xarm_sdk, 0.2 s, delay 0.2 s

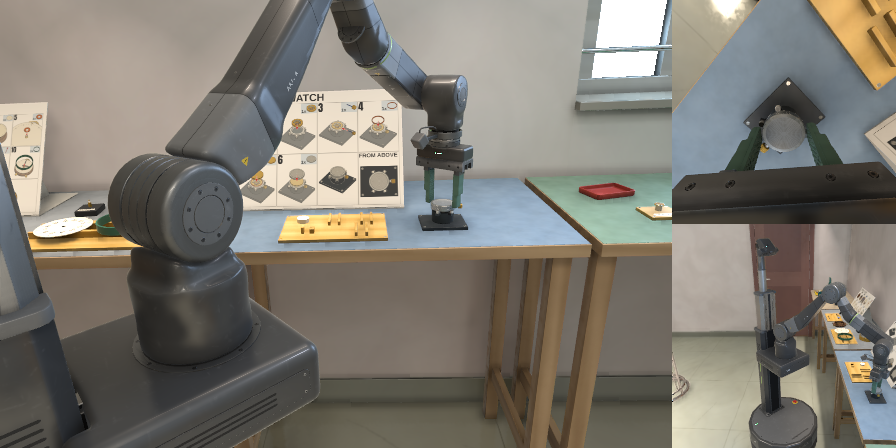R 678 93 58, 0 0 -100, -16 99 0, 55. Base. Camera -140 -561 403, 58 73 -36, 77 -63 -4
arm.set_servo_cartesian([678.0, 92.8, 58.3, -179.9, 0.1, -170.9])
arm.set_gripper_position(422)
base.move(0.0, 0.0, 0.0)

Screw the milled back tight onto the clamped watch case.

arm.set_servo_cartesian([678.5, 93.1, 57.0, -179.9, 0.1, -189.0])
arm.set_gripper_position(379)
base.move(-0.1, 0.1, 0.0)
